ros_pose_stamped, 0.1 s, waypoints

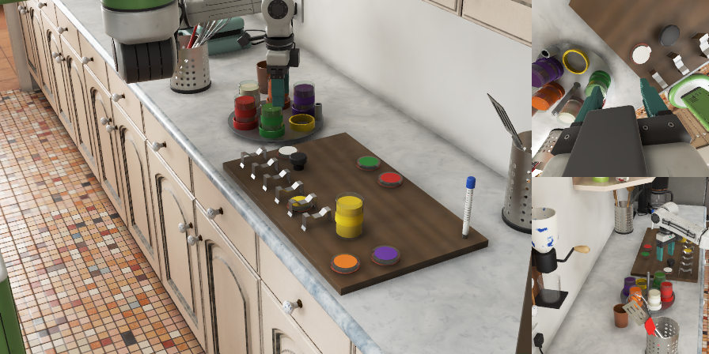R 703 181 1049, 1 1 -100, -56 -83 -1, 69. Base. Camera -70 -1427 1824, 36 79 -49, 90 -43 -3
pose: {position: {x: 0.7034, y: 0.1808, z: 1.0491}, orientation: {x: -0.955, y: 0.295, z: -0.002, w: 0.003}}
gripper: {position: 0.0686}
base: {forward: 0.0000, left: 0.0000, turn_left: 0.000}

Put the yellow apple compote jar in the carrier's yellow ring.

pose: {position: {x: 0.7001, y: 0.1271, z: 1.0491}, orientation: {x: -0.955, y: 0.296, z: 0.002, w: 0.002}}
base: {forward: 0.0001, left: 0.0001, turn_left: 0.000}
